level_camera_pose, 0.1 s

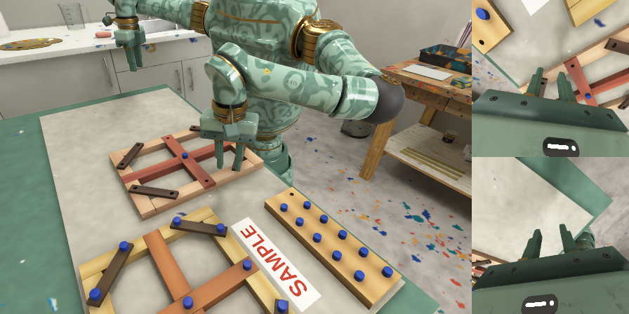R -339 314 940, -1 100 0, 18 0 98, 36. L -10 374 477, -1 100 0, -98 -1 18, 30. Base. Camera 454, 1 60 80, 100 -1 0
R415578485499600500518500598036 L498594369499600500402499518030 B500500500

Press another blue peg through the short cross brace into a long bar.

R415579485499600500518500598036 L507594362500600500402500518030
